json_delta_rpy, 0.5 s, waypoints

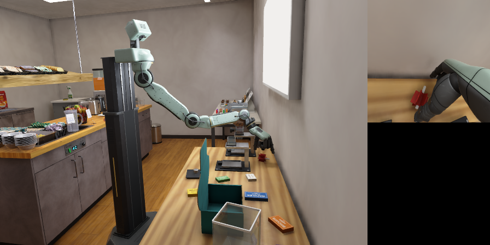R 779 296 83, 5 13 -99, 94 -35 0, 74, tips 19 -7 149, 19 120 150, 8 52 89, -13 48 79. Base. Camera 991 -1393 607, -41 89 -19, 91 41 -4

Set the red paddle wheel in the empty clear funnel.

{"arm": {"position": {"x": 0.2, "y": -0.4, "z": -12.9}, "grip": 0.60, "thumb": {"thumb_x": 0.0, "thumb_y": 5.0, "thumb_z": 0.0}, "index": {"index_x": 0.0, "index_y": -3.0, "index_z": 0.0}, "middle": {"middle_x": 0.0, "middle_y": -0.1, "middle_z": -0.6}, "ring": {"ring_x": 0.0, "ring_y": 0.0, "ring_z": 0.1}}}
